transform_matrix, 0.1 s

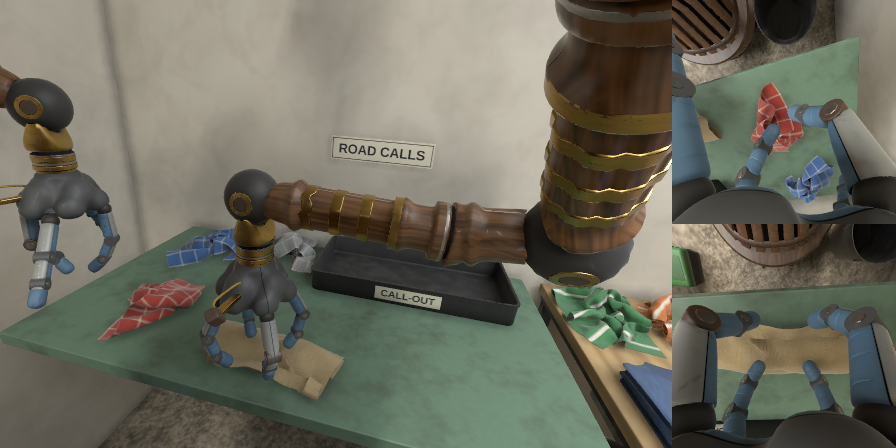R 388 37 54, 0 0 -100, 74 68 0, 90, tips 0 -55 179, 55 0 178, 0 54 179, -55 0 179. L 378 398 158, 0 0 -100, -50 86 0, 22, tips 0 21 179, 145 0 158, 0 -21 179, -146 0 157. Base. Camera -42 -196 485, 90 22 -36, 26 -96 6
right matrix: -0.675 0.737 0.004 0.388 0.737 0.676 -0.004 0.037 -0.005 0.000 -1.000 0.054; gripper: 0.090; thumb: 0.000 -0.055 0.179; index: 0.055 0.000 0.178; middle: 0.000 0.054 0.179; ring: -0.055 0.000 0.179
left matrix: -0.863 -0.505 0.001 0.378 -0.505 0.863 0.000 0.398 -0.001 -0.001 -1.000 0.158; gripper: 0.022; thumb: 0.000 0.021 0.179; index: 0.145 0.000 0.158; middle: 0.000 -0.021 0.179; ring: -0.146 0.000 0.157
base: 0.000 0.000 0.000

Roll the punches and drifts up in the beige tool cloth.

right matrix: -0.676 0.737 0.003 0.388 0.737 0.676 -0.004 0.037 -0.005 0.000 -1.000 0.049; thumb: 0.000 -0.054 0.179; index: 0.055 0.000 0.179; middle: 0.000 0.055 0.179; ring: -0.054 0.000 0.178
left matrix: -0.864 -0.504 0.001 0.378 -0.504 0.864 0.000 0.398 -0.001 0.000 -1.000 0.158; thumb: 0.000 0.022 0.179; index: 0.146 0.000 0.158
